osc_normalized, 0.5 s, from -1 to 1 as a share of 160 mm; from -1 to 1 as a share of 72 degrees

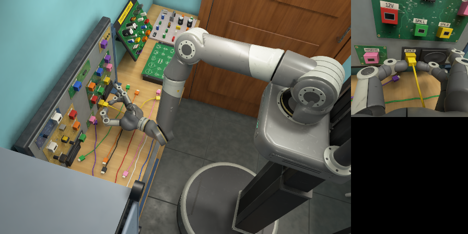R 738 13 912, 98 -17 -7, -16 -98 7, 18, tips 0 -16 157, 30 95 177, 0 25 159, -30 95 176. Base. Camera 342 651 1946, 8 -56 -83, -95 -31 11

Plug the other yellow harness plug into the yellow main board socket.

[-0.076, 0.005, 0.068, -0.006, 0.021, -0.007, 0.67, 0.000, -0.034, 0.006, 0.000, 0.128, -0.071, 0.000, -0.011, 0.006, 0.000, 0.117, -0.064, 0.000, 0.000, 0.000]
